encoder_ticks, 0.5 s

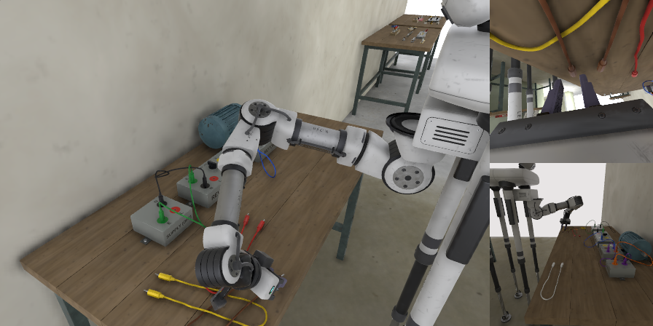R joints -13 103 -110 105 -53 104 37, 429 277 35, -20 -68 -70, 96 -27 -1, 30. Torso joints 592. Base. Camera 229 742 646, 44 -73 -52, -85 -52 0
1904,3225,798,3247,1440,3227,2473,30,592,0,0,2048

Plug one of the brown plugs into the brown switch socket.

1906,3225,799,3247,1438,3227,2470,30,592,0,0,2048
